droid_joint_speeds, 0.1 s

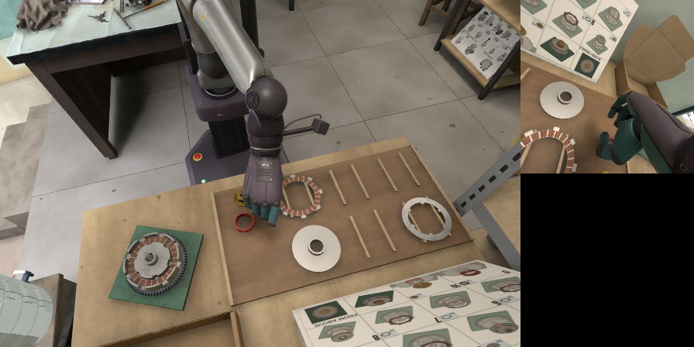R joints 13 21 24 87 -41 43 52, 637 6 97, 6 -3 -100, 92 -38 6, 15, tips 17 26 107, 17 69 108, 7 44 74, -10 40 66, -22 39 59. Torso joints 475. Camera 911 -68 689, -53 11 -84, 29 95 -6

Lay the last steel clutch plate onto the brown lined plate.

[-0.54, 0.25, -0.03, -0.34, -0.18, 0.36, 0.36, 0.84, 0.000, 0.000, 0.000, 0.000, 0.000, 0.000, 0.000, 0.000, 0.000, 0.000, 0.000, 0.000, 0.000, 0.000, 0.000, 0.000]
